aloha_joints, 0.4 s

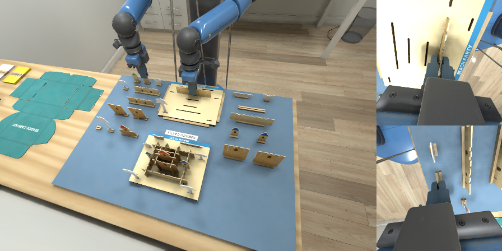R joints -8 -15 108 0 -92 -82, 337 -181 889, 0 0 -100, 100 0 0, 3. L joints -28 -3 94 0 -91 -62, 376 59 875, 0 0 -100, -100 0 0, 10. Torso joints 831. Base. Camera 858 225 1421, -48 -22 -85, -27 96 -9
[-0.487, -0.056, 1.640, -0.002, -1.584, -1.084, 0.10, -0.132, -0.265, 1.877, 0.000, -1.612, -1.439, 0.03, 0.831, 0.000, 0.000, 0.000]

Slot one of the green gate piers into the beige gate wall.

[-0.488, -0.058, 1.647, -0.002, -1.588, -1.084, 0.12, -0.132, -0.266, 1.895, 0.000, -1.628, -1.438, 0.00, 0.831, 0.000, 0.000, 0.000]
